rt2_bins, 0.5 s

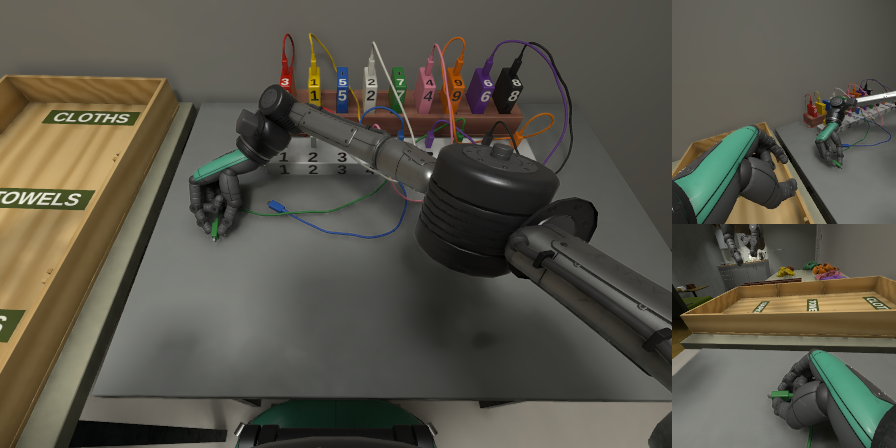R 431 201 13, -66 10 -74, 16 99 -1, 1, tips 16 35 123, 16 57 124, 6 44 72, -10 41 64, -21 39 58. L 342 398 193, 16 -55 -82, -96 11 -26, 13, tips 15 -28 124, 15 -67 125, 6 -44 74, -10 -40 66, -21 -39 59. Base. Head 0 48. Camera 140 0 461, 55 0 -83, 0 -100 0

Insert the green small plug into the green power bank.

0 133 127 128 128 128 128 252 127 122 130 126 134 130 128 128 125 128 128 126 128 128 127 128 128 128 128 128 128 222 128 128 128 128 128 128 128 128 128 128 128 128 128 128 128 128 128 128 128 128
